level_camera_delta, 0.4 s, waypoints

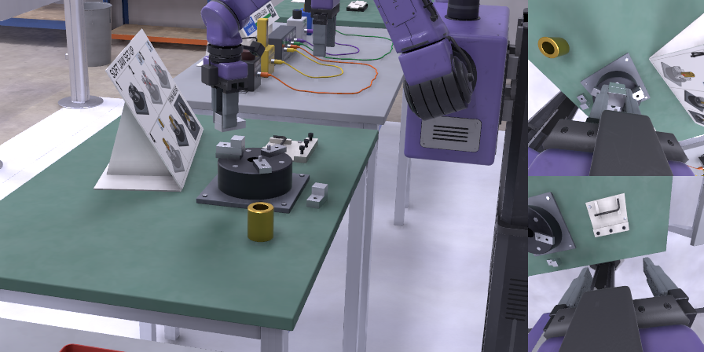R 143 446 1990, 0 100 0, 27 0 96, 94. L -74 526 1675, -1 100 0, -56 0 83, 28. Base. Camera 708, 0 36 93, 100 -1 0

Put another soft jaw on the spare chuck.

R500500500500500500500 L575535579501482499472 B500500500
